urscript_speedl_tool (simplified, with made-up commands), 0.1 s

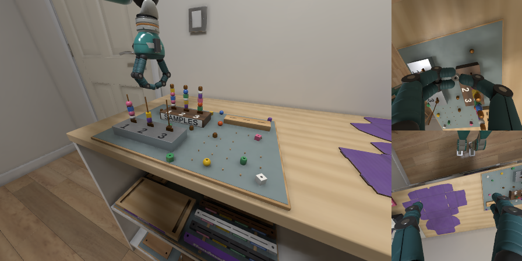R 292 -195 35, 0 100 0, -83 0 56, 126, tips 0 -75 146, 12 74 147, -12 74 147. L -134 87 434, -3 100 -5, 66 6 75, 5, tips 0 12 129, 12 -10 131, -12 -10 130. Base. Head 34 29. Camera 192, 0 48 88, 100 0 0

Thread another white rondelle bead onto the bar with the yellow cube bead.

right: speedl(in_tool([0.000, 0.000, 0.000, 0.00, 0.00, 0.00]), a=5)
right: rq_move(0)
right: set_thumb([0.000, 0.000, 0.000])
right: set_index([0.000, 0.000, 0.000])
right: set_middle([0.000, 0.000, 0.000])
left: speedl(in_tool([-0.176, -0.130, -0.067, -0.01, 0.05, 0.73]), a=5)
left: rq_move(247)
left: set_thumb([0.000, 0.000, 0.000])
left: set_index([0.000, 0.000, 0.000])
left: set_middle([0.000, 0.000, 0.000])
set_base([0.000, 0.000, 0.00])
set_head([0.00, 0.00])
